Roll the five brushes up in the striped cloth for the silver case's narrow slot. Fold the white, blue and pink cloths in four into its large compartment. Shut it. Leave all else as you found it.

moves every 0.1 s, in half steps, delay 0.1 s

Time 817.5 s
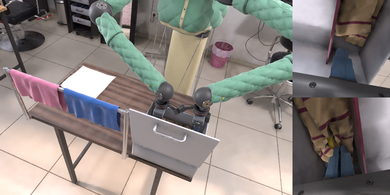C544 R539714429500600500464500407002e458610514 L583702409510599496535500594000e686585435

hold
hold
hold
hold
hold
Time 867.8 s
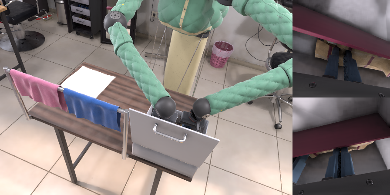C544 R545705423515591539407500536002e476618507 L572715420485597519403482515011e684592434

hold
L500496502500500500497
hold
hold
hold
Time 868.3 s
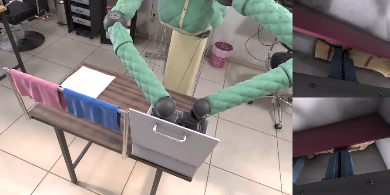C544 R545705423515591539407500536002e476618507 L572715420485597519403482515002e684592434

hold
hold
hold
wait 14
L500490500503504497500
R500496502502500500500 L501482498511506495500
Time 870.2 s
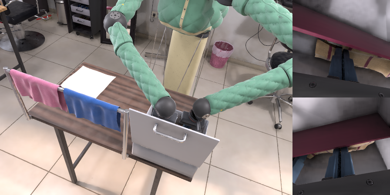C544 R545705423515591539407500536002e476618507 L572715420485597519403482515002e684592434

R502496501 L502474493517508494500
R502498501503500497500 L504470491519510493500e469496485
R502496501 L503470489521512493500
R502494501504500499500 L503472489521512493500
L501474487521512493500
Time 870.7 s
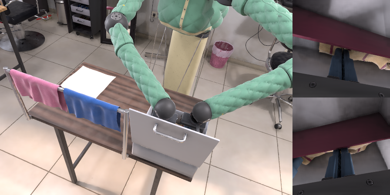C544 R546705423516590541407501536002e477619507 L572709417492594534403484521002e680591432

R502494501502500500500 L500478485519512495500
L501482487517510496500
R500496502502500500500 L502488491512506497500
hold
hold
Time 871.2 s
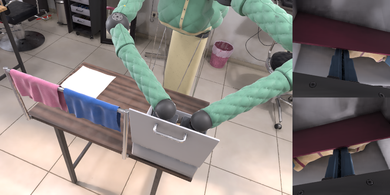C544 R546705422517589543407500536002e479619506 L573705413499588548405484527002e674592429

hold
L500496502
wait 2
L500498502
hold
L500496502
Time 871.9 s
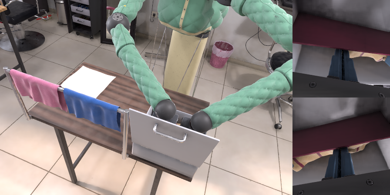C544 R546705422517588544407500536002e479619506 L573705413500587549405484527002e674592429

hold
hold
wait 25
R501494504507500496500 L501494504509500496500
R501492504517500494500 L503492503517500494500
R501490504522500490500 L502492501522500490500
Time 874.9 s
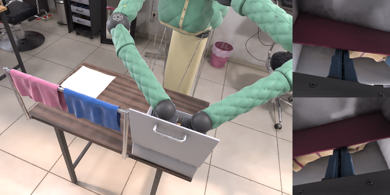C544 R546704422517587545407500536002e480619506 L573704413500586551405485527002e673592429

R501490506522500490500 L502490501524500490500
R500492506521500493500 L501490504522502490500
R500492506517500494500 L503492505517502494500e458512488
R500492506510500498500 Le469508491
hold
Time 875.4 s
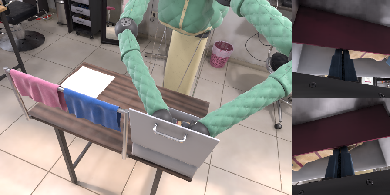C544 R547703422524575561407500536002e491623504 L574703413507574567404487524002e666595427

L500496502
hold
L500496502
L500498502500500500514
hold
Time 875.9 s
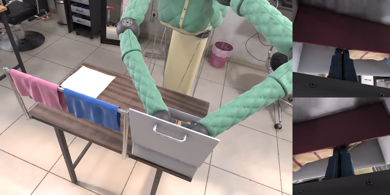C544 R546703423524575562407500536002e492623504 L574703413507573568404487524002e666594427

hold
hold
hold
hold
hold
L505482497492500502500
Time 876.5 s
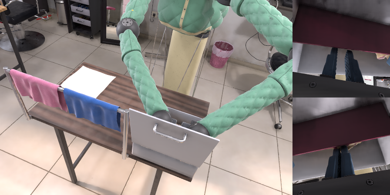C544 R546703423524575562407500536002e492623504 L574703413507573568404487524016e666594427

L508466490485500506500
L511460493477498508500
L511462503471500509500
L514466513468500512500
L511472520466500513500
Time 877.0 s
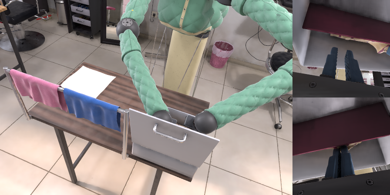C544 R547703423524575562407500536002e492623504 L576696412502585553405485527016e676589430

L510482522466500513500
L506490523468500512500e542488520
L502494524466500513500e538490519
L496496526468500512500e531496517
L493496529470500512500
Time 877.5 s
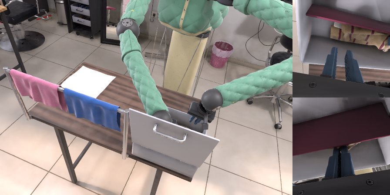C544 R546703423524575562407500536002e492624504 L578693417491597524407483532016e691585437

L492498525474500511500
L493498520482500509500
L494496516487500505500
hold
hold
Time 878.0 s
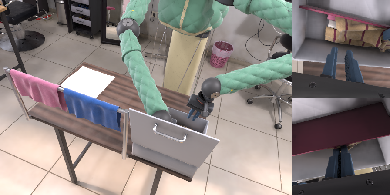C544 R547703423524575562407500536002e492624504 L576693422484599506408483535016e697585441

hold
hold
L502508500503500497514
L505520497508500492500
L506532492513502486500
L507536488514502484500
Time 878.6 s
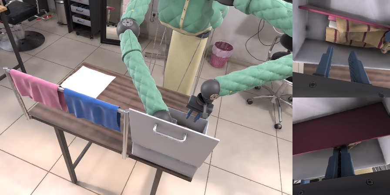C544 R547703423524575562407500536002e492624504 L577695421487599509407484534030e695585440

L507536486516500483500
L509534487515500486500e446514473
L506526492512502489500e453512477
L505518497508500492500e460512481
L504508501505500495500
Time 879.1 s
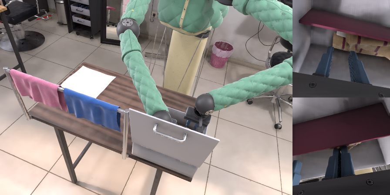C544 R546703422524575562407500536002e492623504 L579705417499597523406491534030e685588434

hold
L499496502
hold
hold
hold
R499496504500502498500 L493494512496500499497
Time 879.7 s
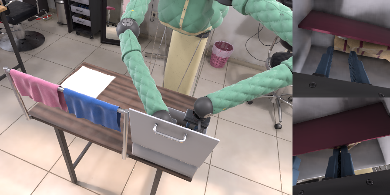C544 R546703423524575562407500536002e492623504 L579707417502597525406493534030e683588433

R499496504499504494500 L485490520492500500496
R497494505498506492500 L474490529490500501500
R497494503499508490500 L470490535488502501500
R497494503499508490500 L465494532486502502500
R499496502498508490500 L464498528488500501500e465502484
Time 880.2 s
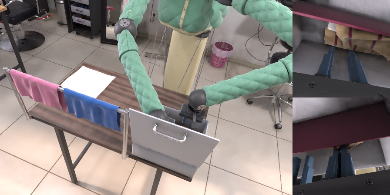C544 R546702422531573561409506540002e489625505 L573705423501599517406495535026e682588432

R500494502498510490500 L461504524e456502480
R500494502498510490500 L458508523498500500500
R499496502498508492500 L462514520
R501496504500508492500 L466514519
R503496505500506494500 L473512515
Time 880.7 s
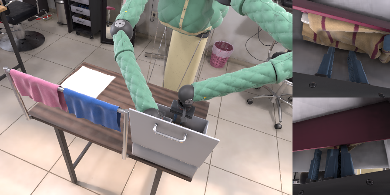C544 R546702422542571556413514547002e484627508 L563708428501599513406497535026e673589428

R503496503499504496500 L480510511
hold
L497498505
hold
hold
hold
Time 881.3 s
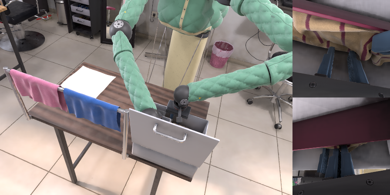C544 R546702422545570555414516549002e483629509 L560710430501599513406496535026e668591427

hold
R499496504 L500508502
L501518504501500498500
L501520504501500496500
L499516504
L501510504
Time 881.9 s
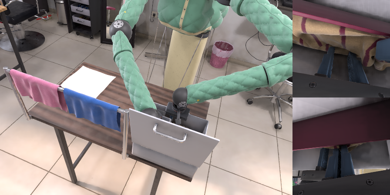C544 R546702422545570555414516549002e483629509 L560714430502599513406498535026e666593426

hold
hold
hold
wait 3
L499500502
L499502502
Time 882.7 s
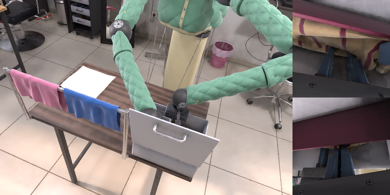C544 R546702422545570555414516549002e483629509 L560715430503599513406498535026e666593426

hold
hold
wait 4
L501500504
L501502504
hold
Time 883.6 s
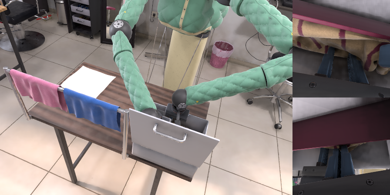C544 R546702422545570555414516549002e483629509 L560716430503599513406498535026e665594426

hold
L500500502500500498497
hold
hold
L500500502500500500497
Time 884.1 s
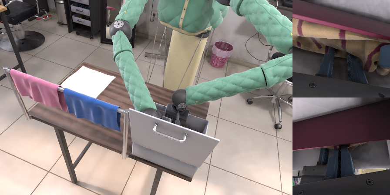C544 R546702422545570555414516549002e483629509 L560716430503599513406498535024e665594426

L501500504500500500497
L501500504500500500497
L501500504500500500497
L500500502500500500497
L500500502500500498497
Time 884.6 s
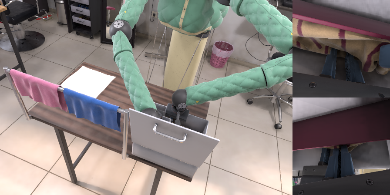C544 R546702422545570555414516549002e483629509 L560716430503599513406498535017e665594426

L500500502500500498497e482500494
L501500504500500500497
hold
L501500504500500498497
hold
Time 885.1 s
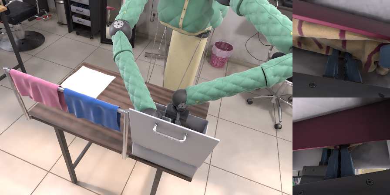C544 R546702422545570555414516549002e483629509 L560716430503599513406498535012e665593426

L501500504500500500497
hold
hold
hold
hold
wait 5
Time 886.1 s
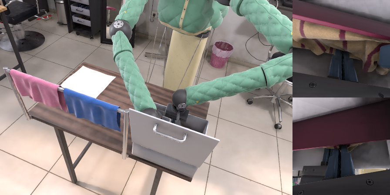C544 R546702422545570555414516549002e483629509 L560716430503599513406498535002e665593426

hold
hold
hold
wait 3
L501490504500500502500
L500480502499500504500
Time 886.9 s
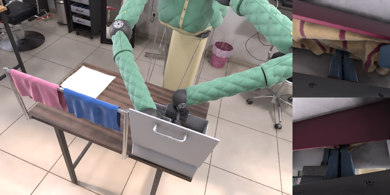C544 R546702422545570555414516549002e483629509 L560716430503599513406498535002e665593426

L500472502498500509500
L500468500497500511500
L498472499497500513500
L498478499497498513500
L498484499495498514500
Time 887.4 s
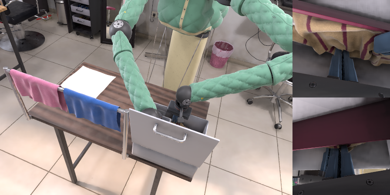C544 R546702422545570555414516549002e482629509 L560710429495599512407491535002e671591428

L499486496495500514500
L499488496497500513500
L497490497497500511500
L497494497498500509500
L500496498498500507500
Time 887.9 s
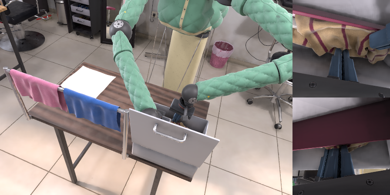C544 R546702422545570555414516549002e483629509 L559708428483598508408481535002e678591431

hold
hold
hold
hold
hold
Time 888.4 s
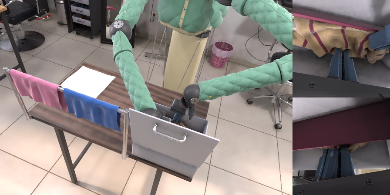C544 R546702422545570555414516549002e483629509 L559708427480598507409479535002e680591432

L499496504
hold
hold
hold
L499494502496500501500
L498490500493500504500
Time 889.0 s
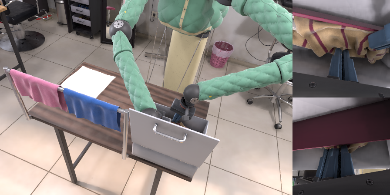C544 R546702422545570555414516549002e483629509 L559708427480598507409479535002e680591432

L497490497489500505500
L496492493487500507500
L496494491487500507500e498498499
L495496487487500507500
L491498482489500507500
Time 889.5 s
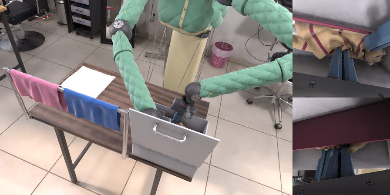C544 R546702422545570555414516549002e483629509 L558706425475597497410478537002e682591433

L493500481493500506500
L495498487
hold
L499496502498500500500
hold
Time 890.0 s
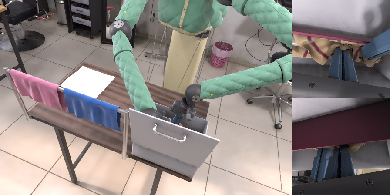C544 R546702422545570555414516549002e483629509 L557707421472596493411476538002e682591433

hold
hold
hold
hold
hold
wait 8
